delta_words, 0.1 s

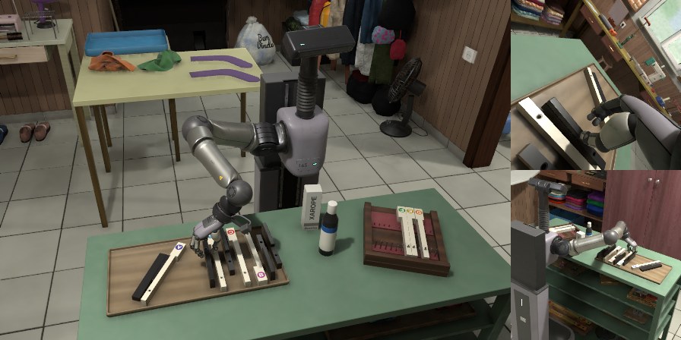R -120 874 904, 0 100 0, -97 0 -26, 19, tips 13 24 104, 20 55 106, 6 55 105, -8 34 55. Base. Camera 945, 1 55 83, 100 -2 0

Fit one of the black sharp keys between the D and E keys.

R down 6 away 1 cw 1 open 1t500500500i500499500m500500500r500500500
